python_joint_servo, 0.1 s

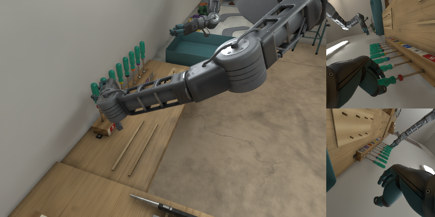R joints 42 97 -121 138 -84 -70 53, 302 -372 207, 84 -52 -17, 52 85 1, 37, tips 15 21 125, 23 73 125, 6 73 125, -10 41 66. L joints 69 36 -97 55 -4 52 -2, 682 144 183, 73 -55 -41, 57 82 -7, 19, tips 15 -28 124, 25 -62 126, 6 -63 125, -10 -43 56. Torso joints 617. Base. Camera 532 822 667, -11 -75 -65, -99 14 0
right.servo_j([0.734, 1.688, -2.118, 2.403, -1.474, -1.227, 0.922])
right.gripper.move(0.037)
right.move_thumb(0.015, 0.021, 0.125)
right.move_index(0.023, 0.073, 0.125)
right.move_middle(0.006, 0.073, 0.125)
right.move_ring(-0.010, 0.041, 0.066)
left.servo_j([1.199, 0.634, -1.696, 0.962, -0.074, 0.902, -0.040])
left.gripper.move(0.019)
left.move_thumb(0.015, -0.028, 0.124)
left.move_index(0.025, -0.062, 0.126)
left.move_middle(0.006, -0.063, 0.125)
left.move_ring(-0.010, -0.043, 0.056)
torso.move(0.617)
base.move(0.000, 0.000, 0.000)

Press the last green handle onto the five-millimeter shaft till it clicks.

left.servo_j([1.169, 0.609, -1.688, 0.914, -0.070, 0.922, -0.058])
left.gripper.move(0.004)
left.move_thumb(0.019, -0.059, 0.112)
left.move_index(0.022, -0.045, 0.120)
left.move_middle(0.005, -0.049, 0.119)
